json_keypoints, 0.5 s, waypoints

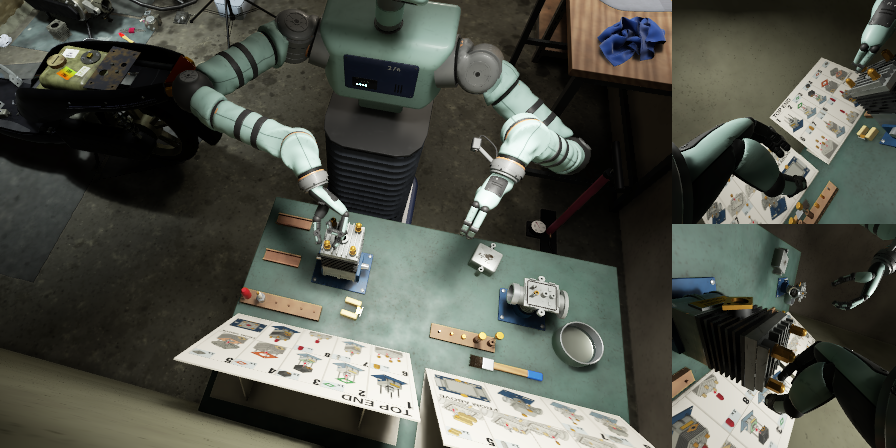R 592 -19 202, 84 -2 -54, 1 100 -1, 12, tips 13 22 104, 13 57 105, 5 37 62. L 508 259 242, 41 -13 -90, -86 26 -43, 37, tips 12 -14 105, 17 -64 105, 4 -64 106. Base. Camera 933 93 969, -45 -12 -89, -24 97 -1
{"right": {"points": [490.7, -16.9, 266.5, 591.5, -34.8, 201.9, 592.0, -2.7, 201.6], "thumb": [13.0, 22.0, 104.2], "index": [12.9, 56.7, 105.2], "middle": [5.4, 36.5, 61.9]}, "left": {"points": [458.4, 274.8, 350.0, 483.4, 266.7, 229.5, 532.8, 251.9, 254.3], "thumb": [12.4, -14.3, 104.8], "index": [17.2, -64.1, 105.5], "middle": [3.6, -64.2, 105.5]}, "base": [0.0, 0.0, 0.000]}

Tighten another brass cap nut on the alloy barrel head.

{"right": {"points": [492.3, -31.8, 266.8, 594.6, -34.4, 202.2, 590.5, -3.4, 202.0], "thumb": [12.8, 22.2, 104.1], "index": [12.8, 56.4, 105.1], "middle": [5.2, 35.4, 60.6]}, "left": {"points": [459.8, 274.2, 350.5, 483.2, 267.0, 229.5, 533.4, 252.3, 253.9], "thumb": [12.2, -13.3, 104.7], "index": [17.2, -64.2, 105.4], "middle": [3.6, -63.4, 105.5]}}
